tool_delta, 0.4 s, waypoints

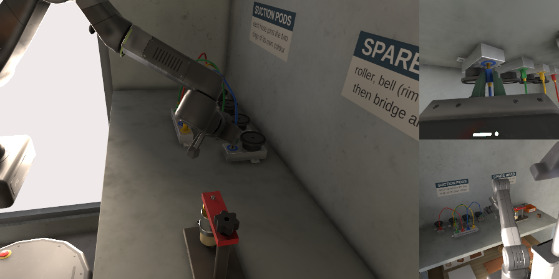R 91 418 735, 48 64 60, -78 0 62, 14. Base. Camera 483, 3 50 87, 100 -6 0

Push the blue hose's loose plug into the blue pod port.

R518501514500500500486 B500500500
